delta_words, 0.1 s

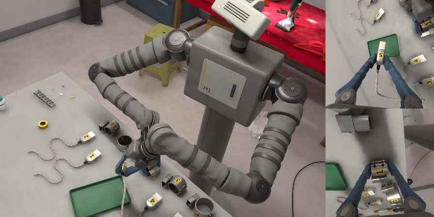R 47 1153 846, 11 98 -14, 81 0 59, 53. L -59 974 691, -49 86 12, 87 50 2, 21. Camera 1956, 6 69 72, 100 -8 0

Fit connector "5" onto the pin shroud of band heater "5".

R left 1 up 14 away 1 tipaway 0 L right 49 up 2 away 11 tipaway 5 ccw 11 tipright 1 close 20
